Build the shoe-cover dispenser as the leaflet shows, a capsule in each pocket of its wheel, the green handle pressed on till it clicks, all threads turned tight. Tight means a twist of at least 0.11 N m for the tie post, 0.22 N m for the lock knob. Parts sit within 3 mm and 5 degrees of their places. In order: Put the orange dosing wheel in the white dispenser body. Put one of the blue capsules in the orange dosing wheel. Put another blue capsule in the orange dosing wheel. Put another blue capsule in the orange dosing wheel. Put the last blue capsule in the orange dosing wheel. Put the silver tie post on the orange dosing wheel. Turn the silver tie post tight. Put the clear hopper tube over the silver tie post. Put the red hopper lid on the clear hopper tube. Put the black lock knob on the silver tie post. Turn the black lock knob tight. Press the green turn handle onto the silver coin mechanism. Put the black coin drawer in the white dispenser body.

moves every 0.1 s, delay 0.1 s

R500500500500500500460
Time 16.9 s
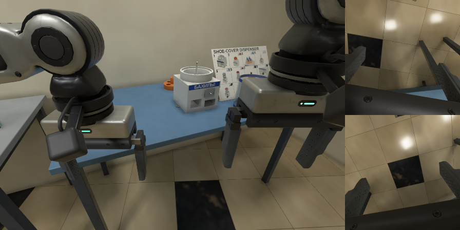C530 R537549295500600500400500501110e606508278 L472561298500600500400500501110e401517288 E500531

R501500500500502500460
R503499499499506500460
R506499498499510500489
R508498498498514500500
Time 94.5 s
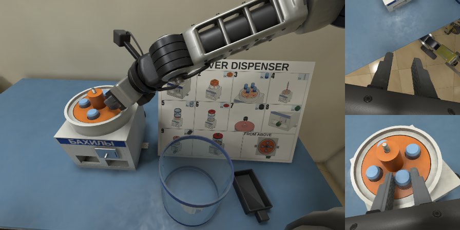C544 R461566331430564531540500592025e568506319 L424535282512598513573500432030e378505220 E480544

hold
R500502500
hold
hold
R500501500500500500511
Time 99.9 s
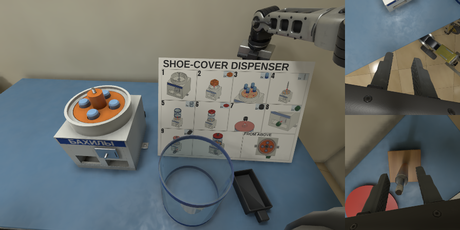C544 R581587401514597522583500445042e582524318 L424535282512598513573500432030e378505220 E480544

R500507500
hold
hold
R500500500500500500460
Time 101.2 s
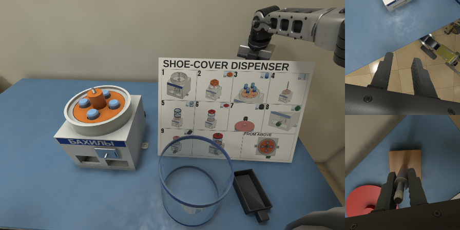C544 R580584401514597522584500446017e583523318 L424535282512598513573500432030e378505220 E480544

R482472493501485499500
R470474488501482499500
R460477483501482499500
R454480481500483499500
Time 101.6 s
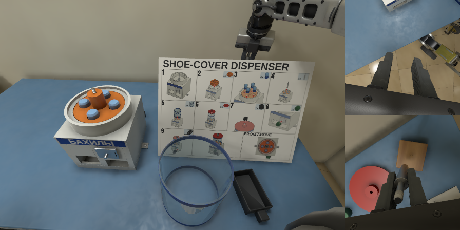C544 R568572396510596526595499469017e588515314 L424535282512598513573500432030e378505220 E480544

R451483480500485500500
R449484479500486500500e496486498
R450485479501487500500e493486500
R450485480501487500500e489488502
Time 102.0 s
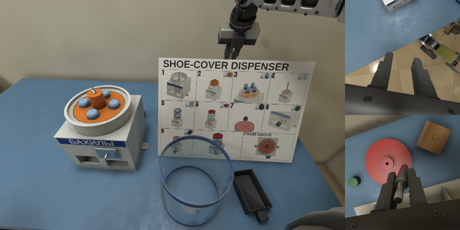C544 R550566389505596529599498488017e588512313 L424535282512598513573500432030e378505220 E480544

R449486481500487500500e485490504
R448484483501486500500e482489505
R448484485501486500500
R448483486501485500500
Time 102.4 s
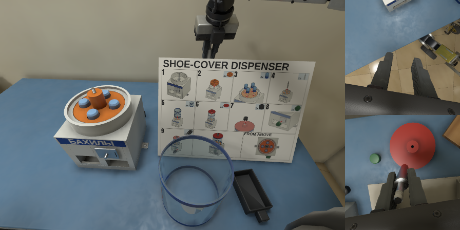C544 R525558380499595531599498510017e579505315 L424535282512598513573500432030e378505220 E480544

R448483488501485500500
R448482489502484500500
R448481487502484500500
R449481485501484501500
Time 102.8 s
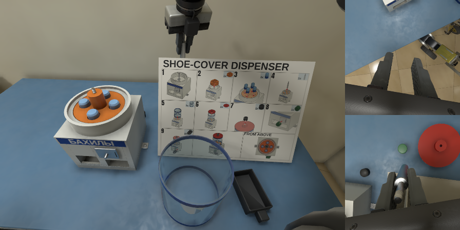C544 R506552376493595532595497530017e571503317 L424535282512598513573500432030e378505220 E480544

R451480481501484501500e472489500
R453481476501484500500e474488498
R456479471500485500500e475489497
R458480468499486500500e476490496
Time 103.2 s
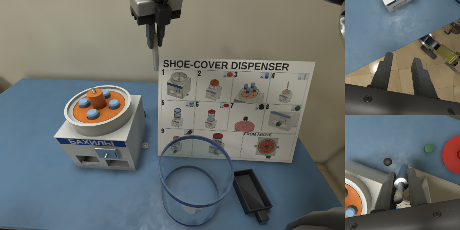C544 R485544367486594530586497551017e558499318 L424535282512598513573500432030e378505220 E480544

R460481465499486500500e477490495
R462481463499486500500e477490494
R464481461498486500500
R465482460498486499500
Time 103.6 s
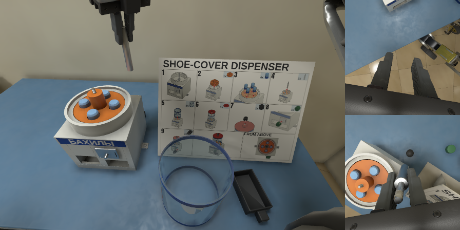C544 R469535352480595525574497568017e548494316 L424535282512598513573500432030e378505220 E480544

R466485461498484499500
R469489464498482499500
R476495472497482499500
R484500481497484498500
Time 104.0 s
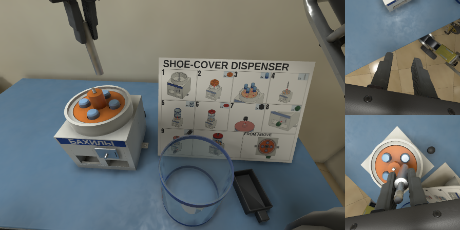C544 R454530335477596516552499585017e536492312 L424535282512598513573500432030e378505220 E480544

R491504489498488499500
R497507495499492499500
R499510498
R500512500500498500500
